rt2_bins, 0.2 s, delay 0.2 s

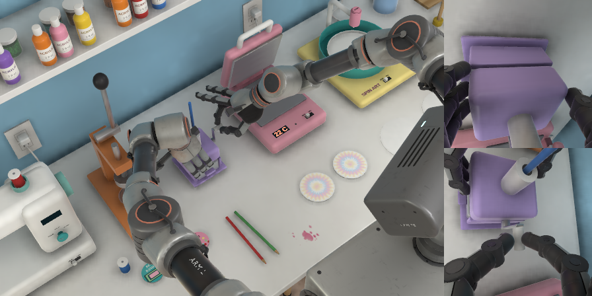R 741 -78 894, 43 50 -75, 86 1 50, 7, tips 0 -13 145, 23 98 133, 0 11 147, -23 102 129. L 750 29 845, 29 -27 -92, 96 9 27, 100, tips 0 61 146, 23 -57 147, 0 -57 147, -23 -57 147. Camera -130 450 2161, 51 -31 -80, -58 -81 -6

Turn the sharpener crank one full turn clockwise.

0 133 128 126 128 129 128 240 128 128 128 128 128 128 128 128 128 128 128 128 128 128 128 128 128 128 83 128 128 128 128 128 128 128 128 128 128 128 128
